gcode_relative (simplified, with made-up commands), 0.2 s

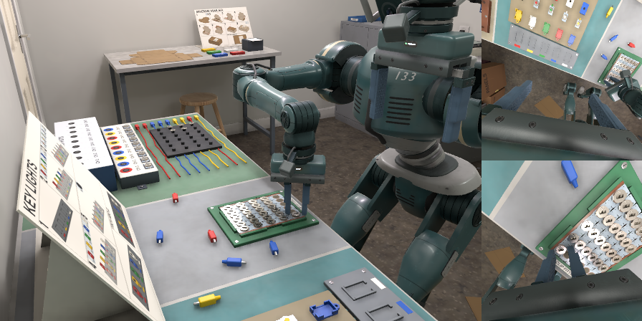R 434 58 29, 1 0 -100, 75 -66 1, 24. L 456 323 307, 0 0 -100, 0 -100 0, 110. Base. Camera 950 663 501, -48 -77 -41, -84 54 -3

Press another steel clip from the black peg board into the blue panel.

T1 G91 G1 X0.0 Y-0.2 Z2.3
